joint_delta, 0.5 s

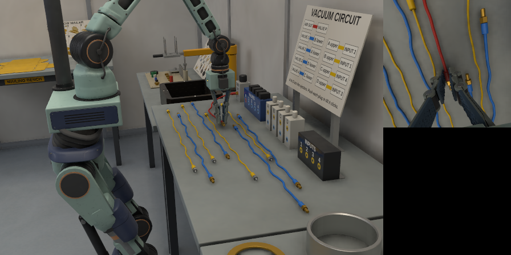R joints -24 40 -11 112 14 29 92, 468 114 32, 0 0 -100, 100 1 0, 10. Torso joints 391. Base. Camera 92 -1393 564, 16 93 -34, 98 -19 -5

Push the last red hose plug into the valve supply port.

R488369527446402680342490 B500500500
